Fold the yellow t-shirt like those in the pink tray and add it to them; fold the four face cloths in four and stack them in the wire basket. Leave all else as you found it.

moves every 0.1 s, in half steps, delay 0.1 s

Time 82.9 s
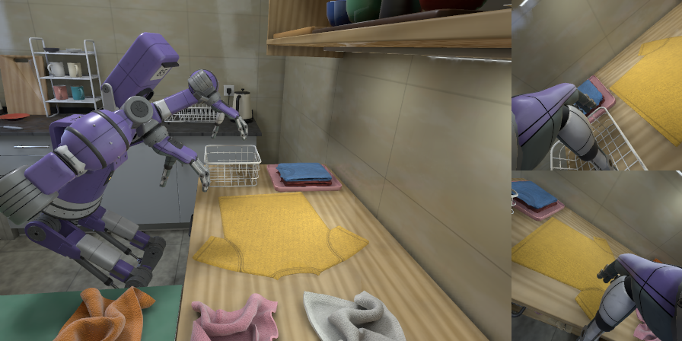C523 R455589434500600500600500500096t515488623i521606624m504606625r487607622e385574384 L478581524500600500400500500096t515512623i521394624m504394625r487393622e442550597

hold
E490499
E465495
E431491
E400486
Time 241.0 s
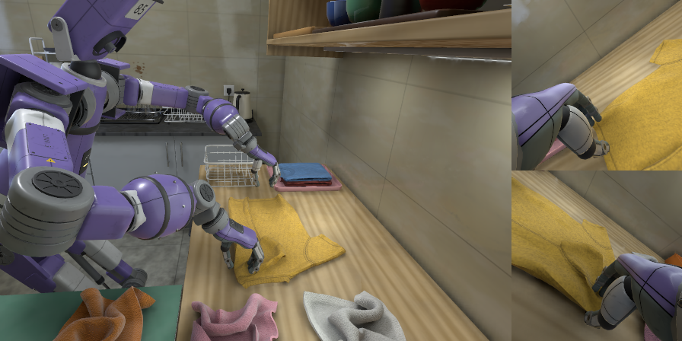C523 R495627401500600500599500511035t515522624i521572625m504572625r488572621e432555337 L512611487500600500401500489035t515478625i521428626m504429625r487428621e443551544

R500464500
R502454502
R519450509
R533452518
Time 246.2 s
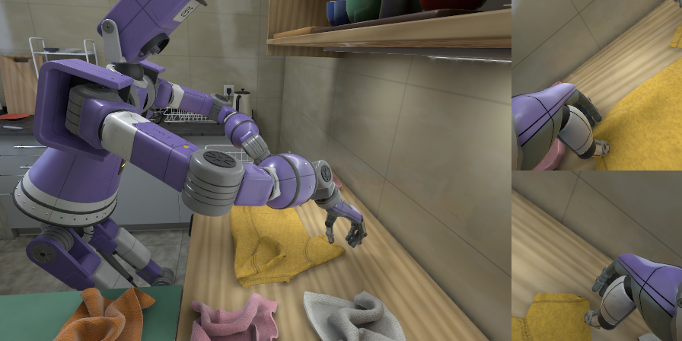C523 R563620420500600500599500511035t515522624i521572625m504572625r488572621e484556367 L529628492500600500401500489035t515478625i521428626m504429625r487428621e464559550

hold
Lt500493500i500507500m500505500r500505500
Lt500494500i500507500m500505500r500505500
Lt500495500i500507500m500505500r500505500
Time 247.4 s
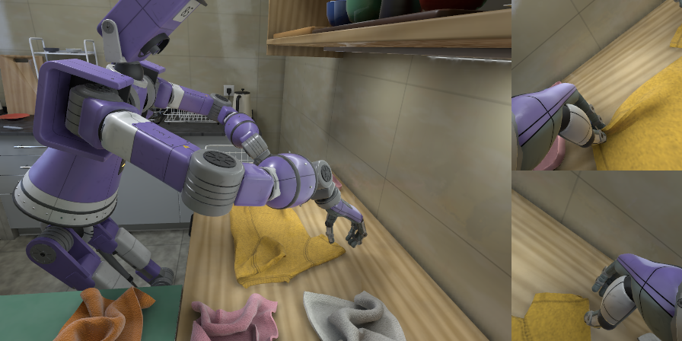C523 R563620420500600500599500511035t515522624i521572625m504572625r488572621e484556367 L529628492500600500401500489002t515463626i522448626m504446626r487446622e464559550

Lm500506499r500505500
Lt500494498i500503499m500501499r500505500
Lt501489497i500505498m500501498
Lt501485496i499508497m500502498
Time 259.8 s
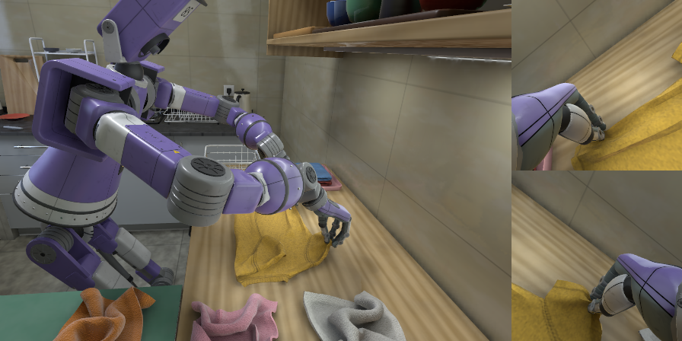C523 R556619420506600501598494516000t514538626i521551626m504551626r488547622e479557360 L539625482497600500401497487000t514459625i523447626m504452624r488453621e473558538

R472468497502506492500 L488484501500504492500e495490514
R468472496501506490500 L488484501500504492500
R466478496501508490500 L486486501502502492500
R464482498499508490500e483496479 L484490501501502490500
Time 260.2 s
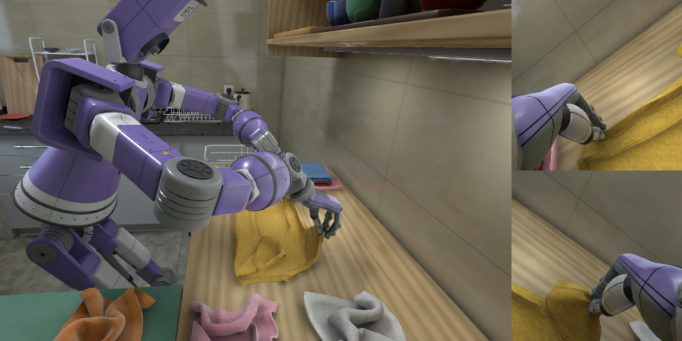C523 R550612419514599502598486511000t514538626i521551626m504551626r488547622e476556355 L537621482503600500401503489000t514459625i523447626m504452624r488453621e471556541

R462484498499506488500e481496479 L482492499501502490500
R458486496501506488500e479500479 L482494501501504488500
R458490498501506488500 L482494501501504488500
R462494498499504490500 L482496499501502490500
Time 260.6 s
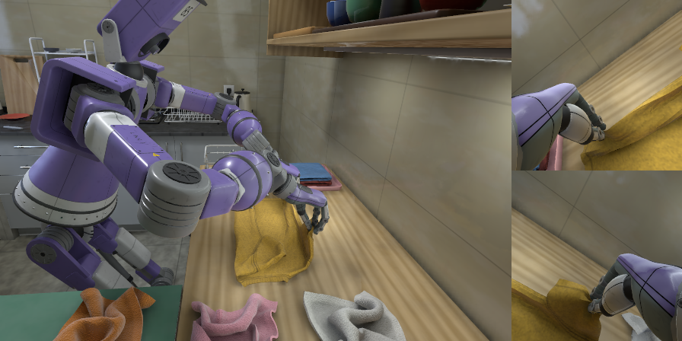C523 R542609418522597502597477506000t514538626i521551626m504551626r488547622e471555350 L534619482511599501401511492000t514459625i523447626m504452624r488453621e469557544

R468496500499504490500 L484494499500502492500
R474500499502504494500 L488498499500502494500
R480500499502502496500 L492500500500500496500
R488500499 L494502500500500498500
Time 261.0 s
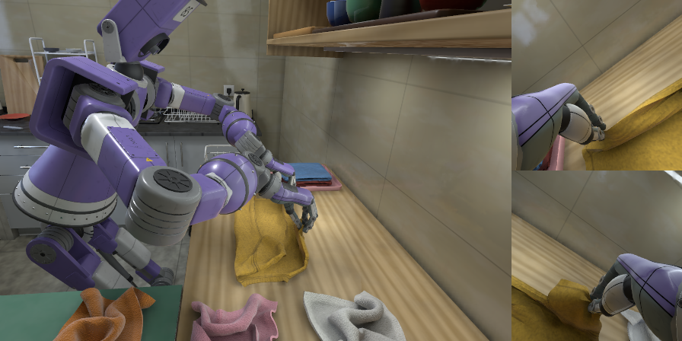C523 R535608418529596502596471503000t514538626i521551626m504551626r488547622e468557348 L531618482517599501402517493000t514459625i523447626m504452624r488453621e467558547

L498500500
hold
hold
hold
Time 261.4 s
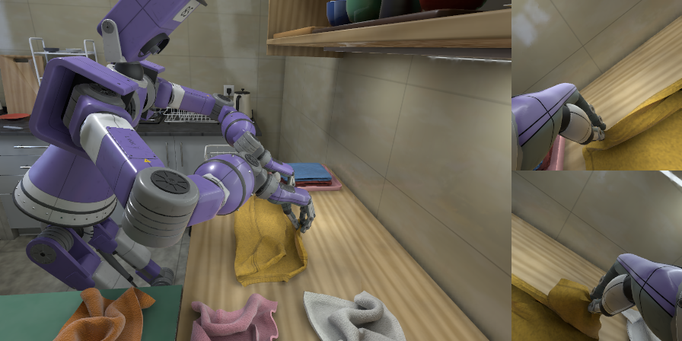C523 R534608418529596502596471503000t514538626i521551626m504551626r488547622e467557347 L531618482518598501402518493000t514459625i523447626m504452624r488453621e466558547

hold
hold
hold
R492502500500502496500 L494500500502500496500
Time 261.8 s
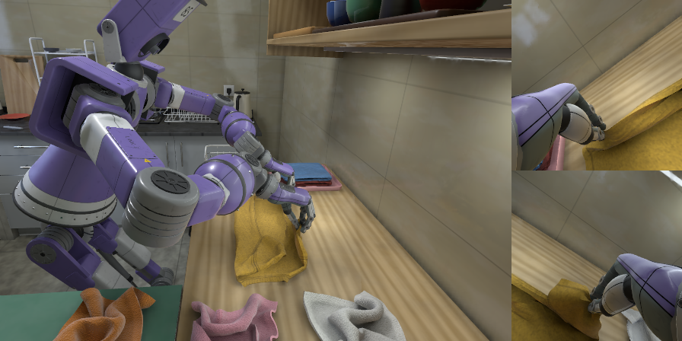C523 R534608418529596502596471503000t514538626i521551626m504551626r488547622e467557347 L531618482518598501402518493000t514459625i523447626m504452624r488453621e466558547

R482502499500504494500 L488500501502500494500
R470506498500504492500 L482504501500502494500
R462510498499504488500 L478506499499502490500
R458516498499506486500 L474508499501502488500
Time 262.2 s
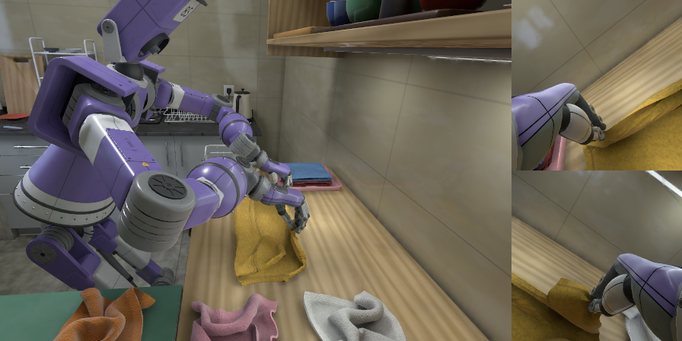C523 R529609418535594500594465501000t514538626i521551626m504551626r488547622e465560346 L528619482523597501403523494000t514459625i523447626m504452624r488453621e464560549

R458518498499506484500e486520499 L472508499501502488500e489510511
R460522498499506484500 L474510501501502486500
R460524498499506484500 L474512501501502486500
R464530500499506486500 L476516499499502488500
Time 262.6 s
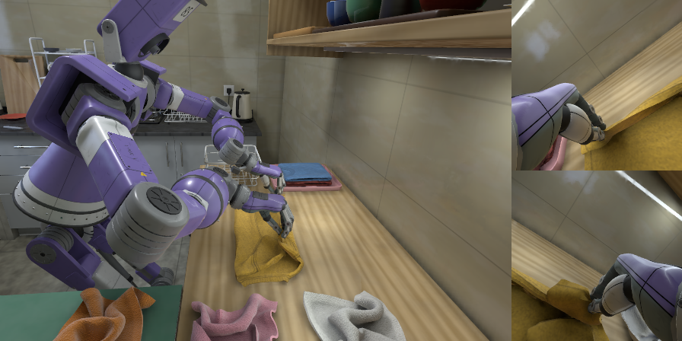C523 R521612417545589498589455497000t514538626i521551626m504551626r488547622e462563346 L523621482532595502405532496000t514459625i523447626m504452624r488453621e462562550

R468534500499506486500 L478518499499502488500
R474536499499506488500 L482520501501502488500
R478536499499506488500 L484520501501502488500
R484528501500504492500 L488516501500500492500
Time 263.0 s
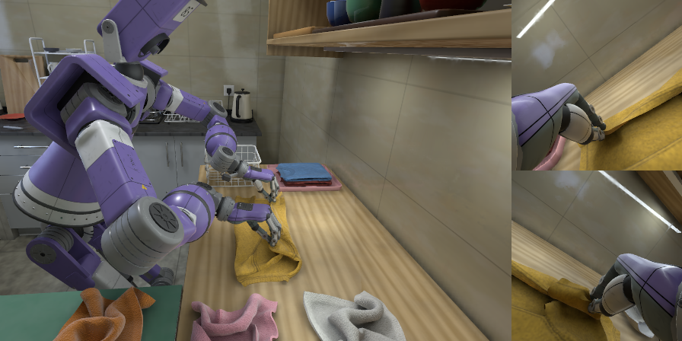C523 R515620417554584496584446493000t514538626i521551626m504551626r488547622e459573348 L518625482541591502409541497000t514459625i523447626m504452624r488453621e458568551

R490520501500504494500e501514510 L492510500500500494500
R496510500
R498504500 L498502500
hold
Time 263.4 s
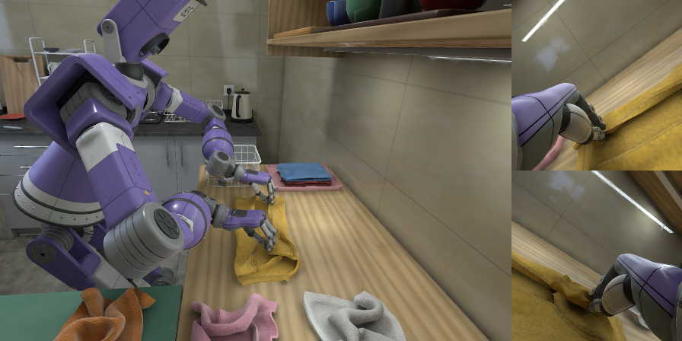C523 R514623417556582495582443492000t514538626i521551626m504551626r488547622e459574350 L517626482544590501410544497000t514459625i523447626m504452624r488453621e457570551

R500500500
hold
hold
hold
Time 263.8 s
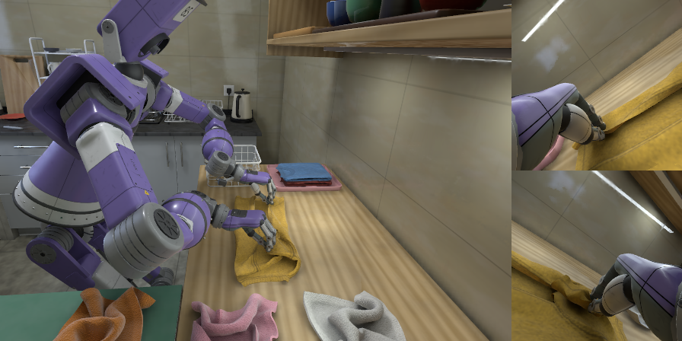C523 R513623417556582495582443492000t514538626i521551626m504551626r488547622e459575350 L517626482543590501410544497000t514459625i523447626m504452624r488453621e457570551

R496500498 L498500500
R490502497
R486502497 L494502500
R484502495 L494502500
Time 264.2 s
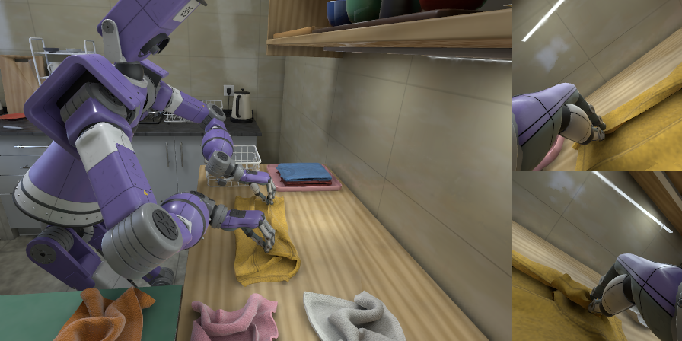C523 R512623416556582495582443492000t514538626i521551626m504551626r488547622e458575349 L517626482544590501410544497000t514459625i523447626m504452624r488453621e457570551

R484502495 L494502500
R488502497 L494500498
R492502498
hold
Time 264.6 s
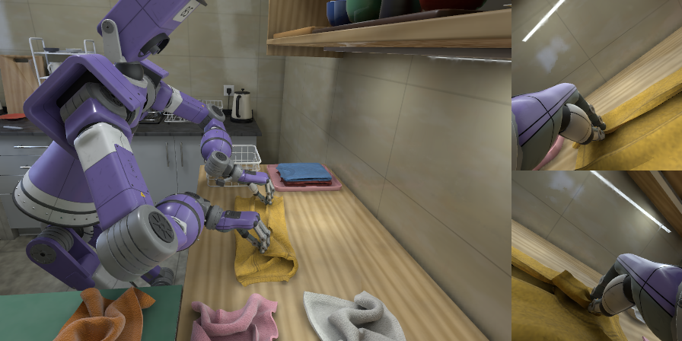C523 R509623416556582495582443492000t514538626i521551626m504551626r488547622e456575348 L515626482543590501410544497000t514459625i523447626m504452624r488453621e456570551

R500500500
hold
hold
R500498500500500504500m500496498 L500500500500500502500t502486495
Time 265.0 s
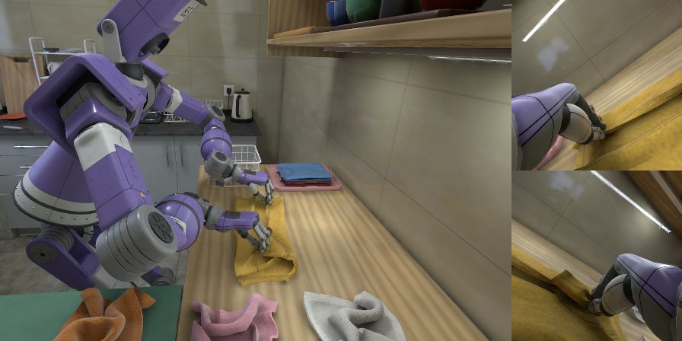C523 R509623416556582495582443492000t514538626i521551626m504551626r488547622e456575348 L515626482543590501410543497000t514459625i523447626m504452624r488453621e456570551

R500498500501500510500t502509497i500498499m500502499r499507501 L500498500500500506500t501494498i498504499m500494501r499493501
R500496500501500518500t501494499i500512502m500513500r499517501 L500496500499500512500t501509499i499490500m500487501r499483501e510484501
R500494498501500522500t501485499i500519501m501515500r500519500 L500494502499500516500t501518499i499484500m499479501r499479501
R500492500503500524500t501484499i500521499m501514499r501518500 L500494502499500516500t501520500i499481499m500483501r501486500
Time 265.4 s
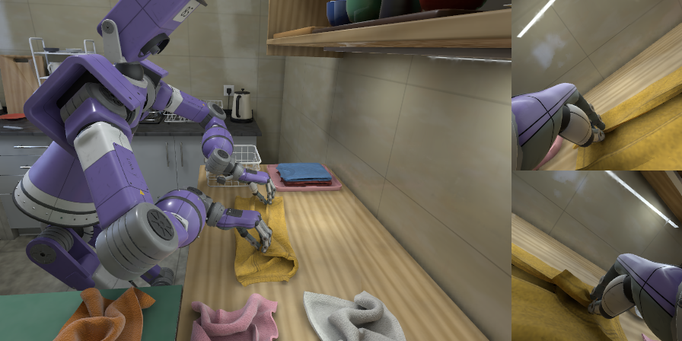C523 R509623416548587495587451491007t514536625i521555627m504559626r487558622e457573347 L515626482538593501408538497004t515462624i521443627m504443625r487442622e457569551

R500492500503500524500i500511497m500510499r501510499 L498494500501500516500t500512500i500488499m500489500r501490499
R500494500501500526500t500496500i500505499e512474493 L498496500501500516500i500496499m501496500
R500494500501500526500i500501500 L498496500499500516500
R500494500503500524500 L500494500499500516500
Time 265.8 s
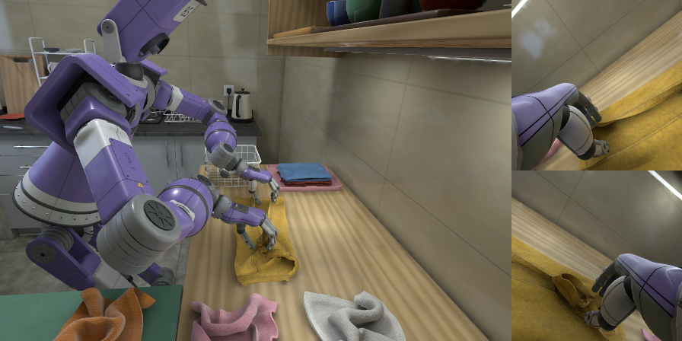C523 R508622416532595497594468491035t515522625i521572626m504572625r488571621e459569346 L514625482527596501404527497034t515478624i521429625m504429625r488428621e459565552

R500494500503500524500 L498496500499500516500
R500494500503500520500 L500494498501500514500
R498496500501500514500 L500496500501500510500
R496498498501500510500 L496498500500500508500
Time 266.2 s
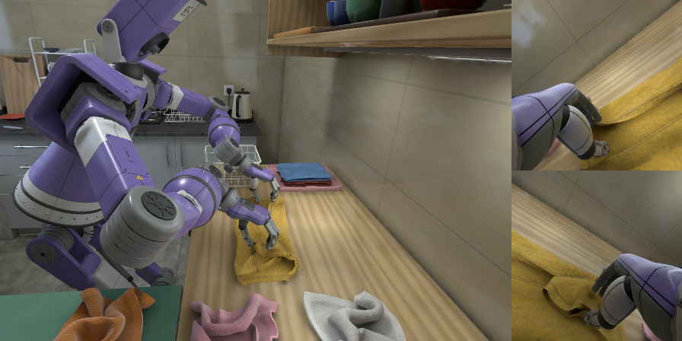C523 R507621416516599499598484490035t515522625i521571626m504572625r488572621e460565345 L514624482515599501401516497035t515478624i521429625m504429625r488428621e461562552

R492500498501500510500 L492500500500500508500
R486500499501500514500 L490498501499500510500
R482498501503500516500 L488496501499500512500
R480498501503500520500 L486496501499500516500
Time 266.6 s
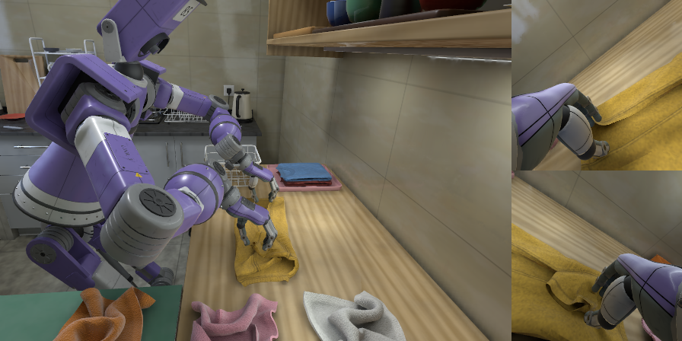C523 R505621415508600499599492490035t515522625i521571626m504572625r488572621e461564345 L512624482510600500401510497035t515478624i521429625m504429625r488428621e461561552

R478498499501500522500 L484496501501500518500e510482499
R476496499501500522500e506484496 L486492501501500516500
R474494499503500520500e504482496 L488486499499500516500
R470482500503498516500 L486472501499500512500
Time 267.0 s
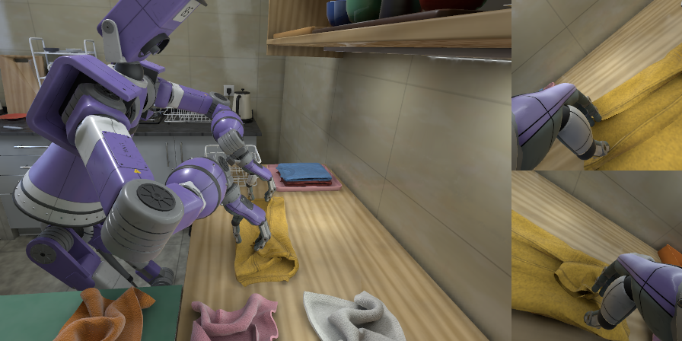C523 R499620416492600501599508490035t515522625i521571626m504572625r488572621e461561344 L508622482498600500400498497035t515478624i521429625m504429625r488428621e462558552

R470468498501494514500 L484462503500500508500
R482454495501490512500 L488456503500500506500
R494450492501488510500 L494458500
R500460494500488506500 L498466500500500504500
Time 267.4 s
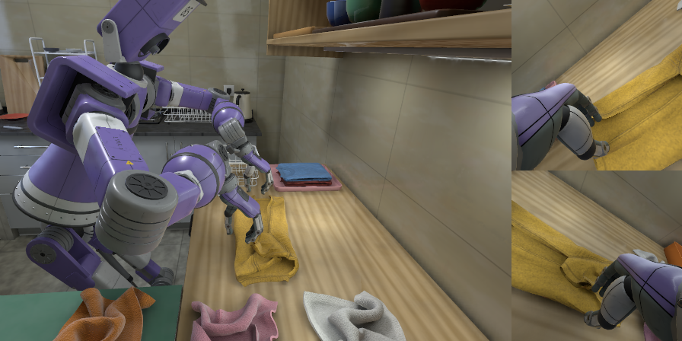C523 R494613415483599501598517495035t515522625i521571626m504572625r488572621e460557342 L505614482492600500400492497035t515478624i521429625m504429625r488428621e462554554

R502470494500492504500 L500476500
L500488502
R502494500
R500500500 L500500500
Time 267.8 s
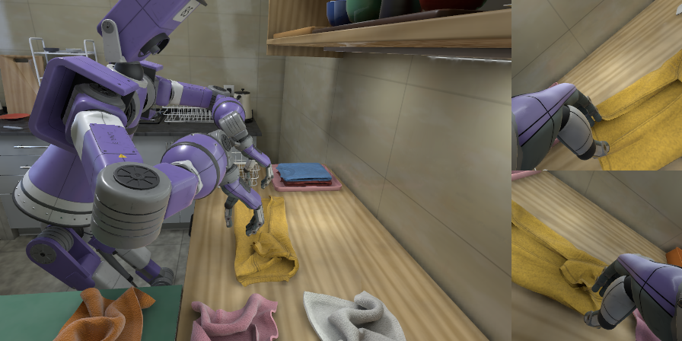C523 R494607414480598500598520500035t515522625i521571626m504572625r488572621e460553340 L505610482490600500401490497035t515478624i521429625m504429625r488428621e462551554

hold
hold
hold
R506500504500496500500 L498500502500504500500
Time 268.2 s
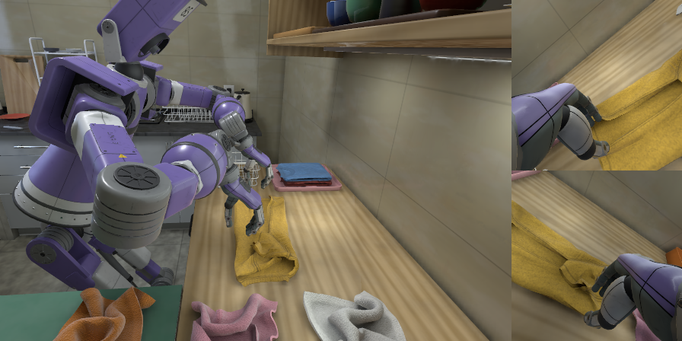C523 R494607414480598500598520500035t515522625i521571626m504572625r488572621e460553340 L505610482490600500401490497035t515478624i521429625m504429625r488428621e463551554

R512498509500492498500 L496500504500508500500
R519498513500488498500 L496500506500510498500
R521498515502486498500 L494500508500512498500
R525498519502484498500 L492500508498516498500
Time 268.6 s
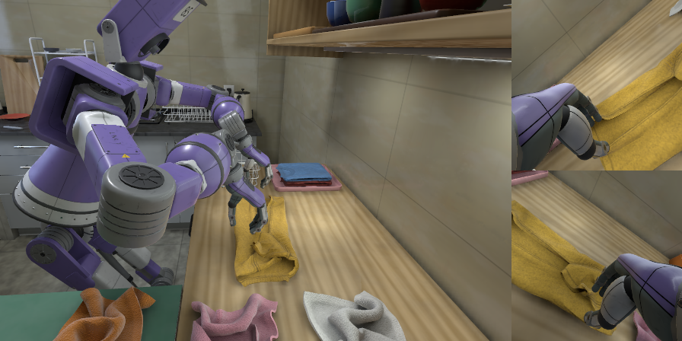C523 R497607416481598499598519506035t515522625i521571626m504572625r488572621e461553341 L504610483491600500400491503035t515478624i521429625m504429625r488428621e461551556

R527498521502482496500 L492500508498518498500e481488519
R531498524502478496500 L491500510500520498500
R535498528502476494500 L491500512500522498500
R538498532502474494500 L489502513498524498500
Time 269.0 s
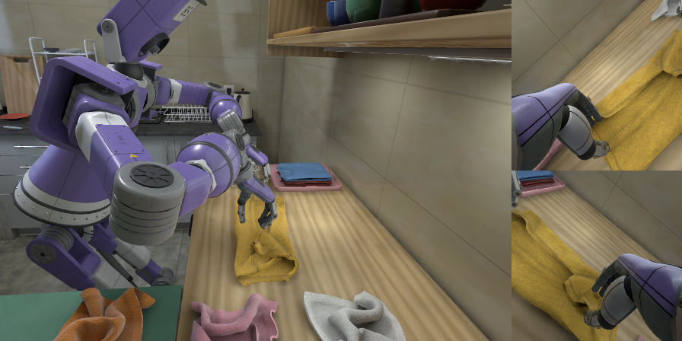C523 R503607420484599498596516521035t515522625i521571626m504572625r488572621e464553343 L502610485493600501402493517035t515478624i521429625m504429625r488428621e457549560

R540498536502470494500e525498521 L489502513498528496500
R538498538504470494500 L487502515498528496500
R536498538504470494500 L489502513498528498500
R532498540504470496500 L491502510498528498500
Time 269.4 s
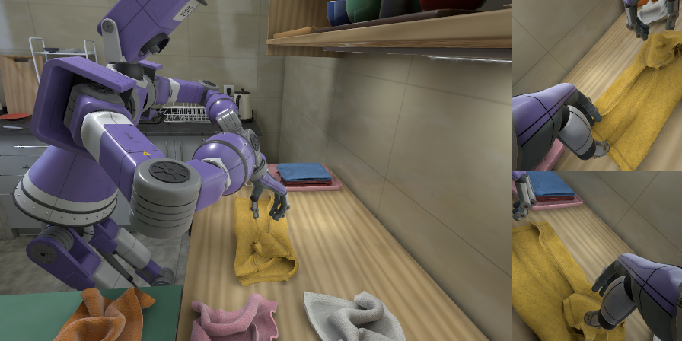C523 R511606428489599496590512541035t515522625i521571626m504572625r488572621e469554347 L500610488495600501407495536035t515478624i521429625m504429625r488428621e450547565

R530498541502470494500 L491500510498528496500
R526498541502470494500 L491500510500528496500
R520500541504470494500 L490502508500528496500
R516500541504470494500 L492504504498528498500
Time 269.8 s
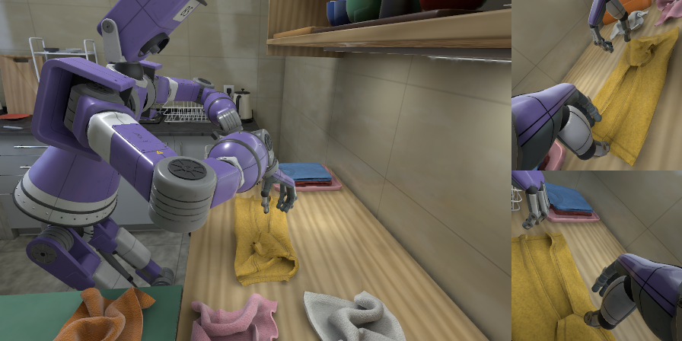C523 R518606437493600496579508561035t515522625i521571626m504572625r488572621e474555353 L498610490498600501416498555035t515478624i521429625m504429625r488428621e445546568

R512500543502470496500 L492504504498528498500
R513500549502470498500 L492502504498528498500
R511502556504470498500e528500537 L492502502500528498500
R509504560504470498500e530500543 L494504500500528498500e502486502
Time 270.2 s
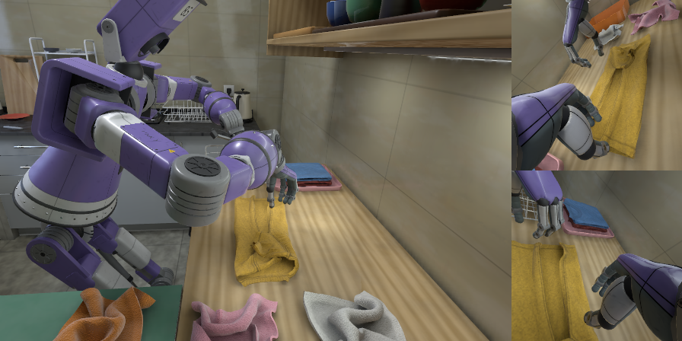C523 R521606447497600497563505577035t515522625i521571626m504572625r488572621e479556359 L496611491500600500430500571035t515478624i521429625m504429625r488428621e442544570

R509504562502470498500 L494504498500528500500
R507504564502470498500 L494504498500528500500
R507506564502470500500 L494508500500528500500
R507508566502468500500 L494508500500530500500
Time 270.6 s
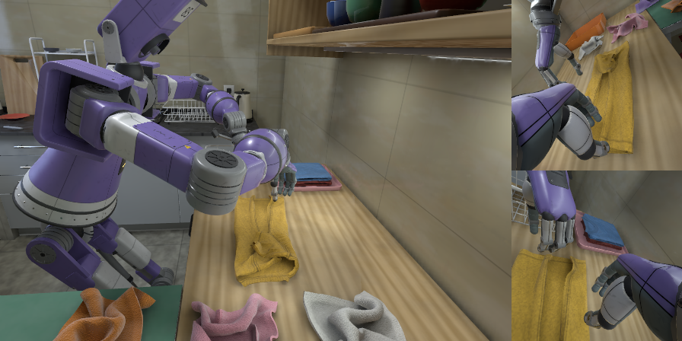C523 R523607460499600498545503589035t515522625i521571626m504572625r488572621e485556369 L495612491500600500446500584035t515478624i521429625m504429625r488428621e442542570

R505510564502470498500 L494508500500530500500
R503510566504470498500 L494510498500530500500
R503510562504470500500 L494510498500528502500
R503510556502472500500 L498510500500526500500
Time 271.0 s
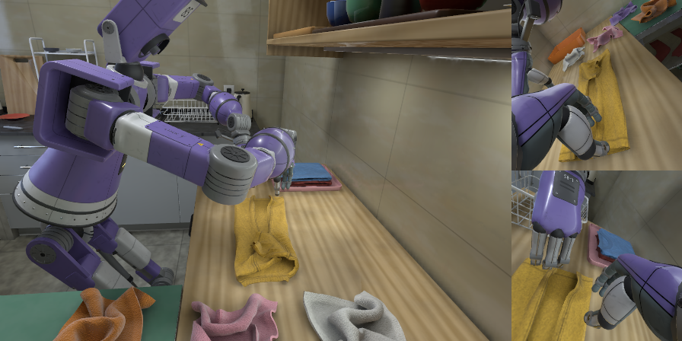C523 R524609474499600499523501597035t515522625i521571626m504572625r488572621e490558382 L494614491500600500465500594035t515478624i521429625m504429625r488428621e444542569

R501512552502474498500 L498510498500524500500
R500516548502476498500e507504552 L496510498500522500500
R500520542500480500500 L496508500500520500500
R500520538500484500500 L498506498500516500500
